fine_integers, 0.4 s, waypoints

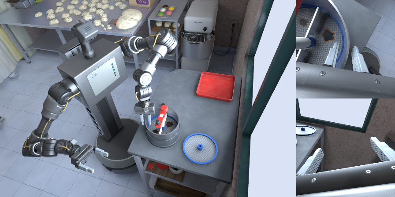R 478 -374 182, 95 29 -7, 30 -86 42, 110. L 474 -32 107, 22 -30 -93, -82 -58 0, 30. Camera 1002 -468 1066, -50 45 -74, 76 64 -11
47835,-37404,18214,20912,7971,20764,11000,47357,-3221,10683,25960,-13480,5028,3008

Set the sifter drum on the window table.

47794,-37382,18244,20903,7954,20760,11000,47405,-3363,10455,26022,-13374,5057,8
